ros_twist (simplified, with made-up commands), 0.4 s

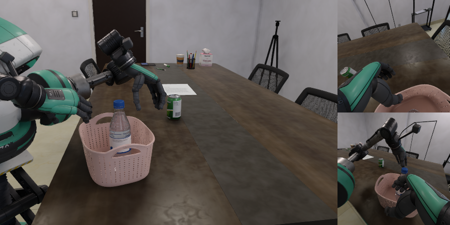R 370 106 189, -42 44 -80, 50 84 20, 57, tips 15 11 124, 21 83 125, 4 82 125, -13 83 121, -27 84 109. L 495 308 190, 25 -22 -94, -51 -86 6, 56, tips 15 -11 124, 21 -83 125, 4 -82 125, -12 -82 121, -27 -84 109. Camera 969 -314 444, -51 79 -33, 84 55 2

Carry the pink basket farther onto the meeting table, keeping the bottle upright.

right_twist: {linear: {x: -0.034, y: -0.045, z: 0.009}, angular: {x: 0.00, y: 0.00, z: 0.00}}
right_gripper: {position: 0.057}
right_thumb: {thumb_x: 0.000, thumb_y: 0.000, thumb_z: 0.000}
right_index: {index_x: 0.000, index_y: 0.000, index_z: 0.000}
right_middle: {middle_x: 0.000, middle_y: 0.000, middle_z: 0.000}
right_ring: {ring_x: 0.000, ring_y: 0.000, ring_z: 0.000}
right_little: {little_x: 0.000, little_y: 0.000, little_z: 0.000}
left_twist: {linear: {x: -0.002, y: 0.036, z: 0.009}, angular: {x: 0.00, y: 0.00, z: 0.00}}
left_gripper: {position: 0.057}
left_thumb: {thumb_x: 0.000, thumb_y: 0.000, thumb_z: 0.000}
left_index: {index_x: 0.000, index_y: 0.000, index_z: 0.000}
left_middle: {middle_x: 0.000, middle_y: 0.000, middle_z: 0.000}
left_ring: {ring_x: 0.000, ring_y: 0.000, ring_z: 0.000}
left_little: {little_x: 0.000, little_y: 0.000, little_z: 0.000}
